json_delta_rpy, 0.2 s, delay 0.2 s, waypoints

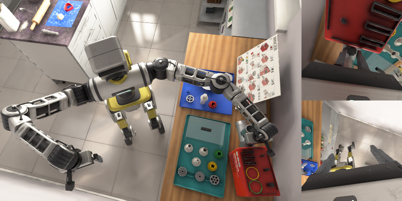R 404 -230 1259, 0 0 -100, 0 -100 0, 110. L 520 540 1020, 2 1 -100, -23 -97 -1, 31. Base. Camera 601 63 2076, -42 5 -90, 31 95 -9

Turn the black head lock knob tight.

{"right": {"position": {"x": 0.6, "y": 0.9, "z": 0.4}}, "left": {"position": {"x": -0.2, "y": -1.8, "z": 0.0}, "rotation": {"roll": 0.0, "pitch": 0.0, "yaw": 27.0}}, "base": {"forward": -0.2, "left": 0.1, "turn_left": 0.0}}
